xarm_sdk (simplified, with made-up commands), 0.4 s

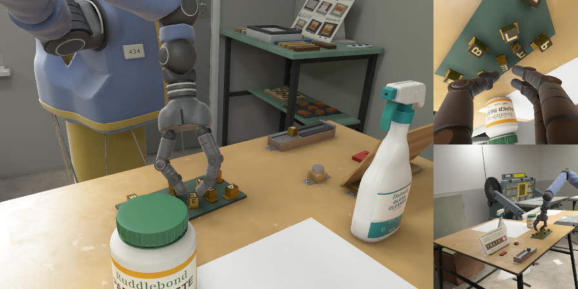R 666 -284 59, 37 -20 -91, 79 58 20, 23, tips 0 -24 176, 15 21 178, -15 22 178. Base. Camera 1165 -745 456, -62 67 -41, 72 69 2
arm.set_servo_cartesian([665.9, -283.8, 58.8, 167.9, 21.7, 121.4])
arm.set_gripper_position(128)
arm.move_thumb(0.0, -23.6, 176.5)
arm.move_index(15.2, 21.4, 178.0)
arm.move_middle(-15.2, 22.3, 177.8)
base.move(0.0, 0.0, 0.0)

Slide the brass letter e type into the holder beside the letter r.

arm.set_servo_cartesian([664.9, -285.6, 41.4, 167.9, 21.6, 120.9])
arm.set_gripper_position(129)
arm.move_thumb(0.0, -23.7, 176.9)
arm.move_index(15.2, 21.5, 178.0)
